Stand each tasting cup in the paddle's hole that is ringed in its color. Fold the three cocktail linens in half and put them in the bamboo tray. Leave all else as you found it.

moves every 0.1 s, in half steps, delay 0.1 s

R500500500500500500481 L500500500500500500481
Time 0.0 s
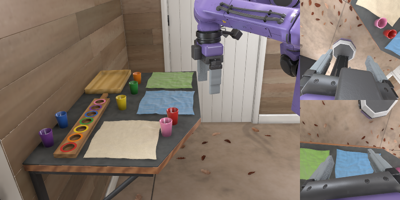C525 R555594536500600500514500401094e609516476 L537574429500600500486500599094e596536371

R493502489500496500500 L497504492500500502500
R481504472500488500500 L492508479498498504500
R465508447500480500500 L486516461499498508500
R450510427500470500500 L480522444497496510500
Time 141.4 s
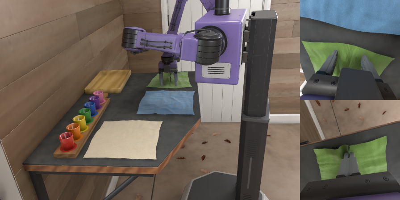C525 R522633624500600500599500483002e554500621 L514632579501600500402501518068e480551508

hold
L500508500
hold
hold
L500506500500500498493
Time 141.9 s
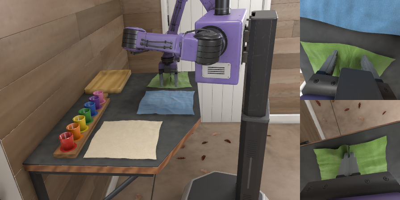C525 R522633624500600501599501483002e554500621 L514633579500600500402500518068e480551508

hold
hold
L500506500500500500493
hold
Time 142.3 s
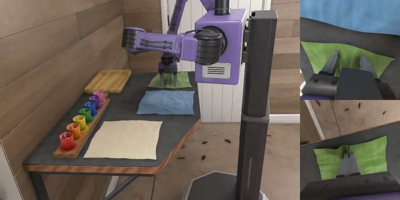C525 R522633624500600501599500483002e554500621 L514633579500600500402500518061e480551508

L502506500498500498493
hold
L500506500500500498493
hold
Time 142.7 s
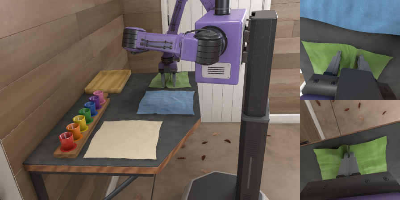C525 R522633624500600501599500483002e554500621 L514633579500600499402500518042e480551508

L502506500500500500493
hold
L502506500500500498493
L502506500500500498500
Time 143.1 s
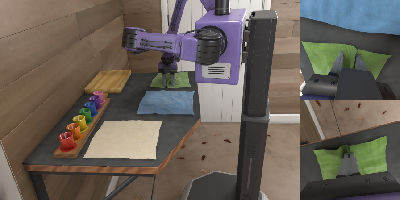C525 R522633624500600501599500483002e554500621 L514633579500600500402500518035e480551508

L500506500500500498493
hold
L500506500500500500493
hold
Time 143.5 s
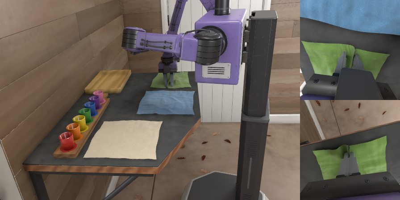C525 R522633624500600501599500483002e554500621 L514633579500600500402500518022e480551508

L502506500500500500494
hold
L502506500500500498496
hold
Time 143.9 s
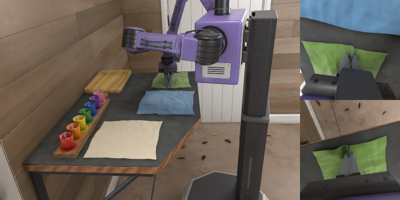C525 R522633624500600501599500483002e554500621 L514633579500600500402500518006e480551508

L502506500500500498497
hold
hold
hold
L502506500498500500497
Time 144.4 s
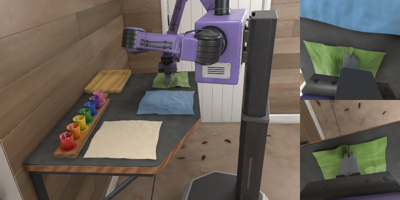C525 R522633624500600501599500483002e554500621 L514633579500600500402500518002e480551508

L502506500498500500504
hold
hold
hold
hold
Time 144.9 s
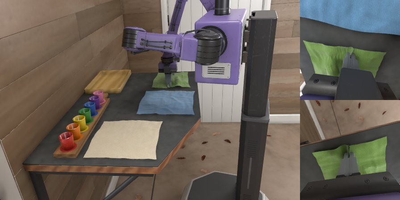C525 R522633624500600500599500483002e554500621 L514633579500600499402500518002e480551508

L504504500500498500535
L506500499
L506494499
L508488499502500502500
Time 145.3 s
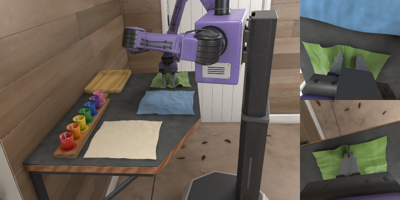C525 R522633624500600500599500483002e554500621 L515633579500600500402500517037e480551508

L514488499
L516492498
L514496499500500502500
L510498499
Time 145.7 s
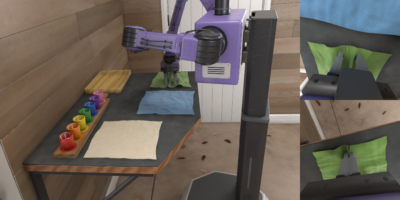C525 R522633624500600500599500483002e554500621 L517631579499600501402499517037e480550508

L506500499
hold
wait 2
L498504502
L498508502
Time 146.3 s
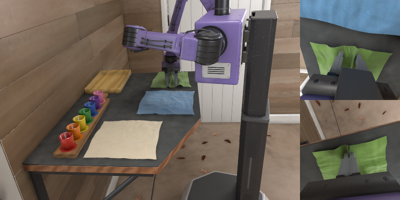C525 R522633624500600500599500483002e554500621 L518631579498600501402498518037e480550509

L494512503
L494514503
L494514501500498498497
L496512500500498498496
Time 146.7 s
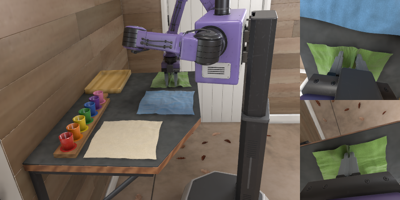C525 R522633624500600500599500483002e554500621 L517632579498600501402498518038e480551509

hold
L496508500498500500503
hold
hold
